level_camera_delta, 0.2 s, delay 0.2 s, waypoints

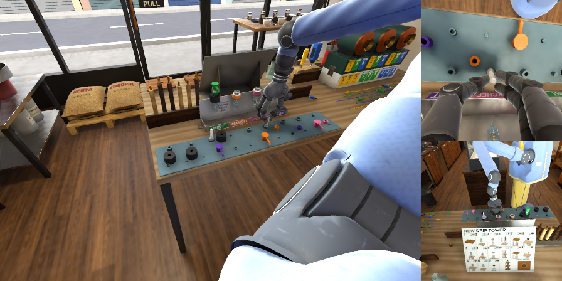R 270 513 748, -9 99 -6, -94 -11 -33, 10, tips 0 -17 177, 15 16 178, -15 16 178. Base. Camera 1374, 0 66 75, 100 0 0

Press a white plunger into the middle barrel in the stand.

R500499501500500500491t500503500i500497500m500492500 B500500500
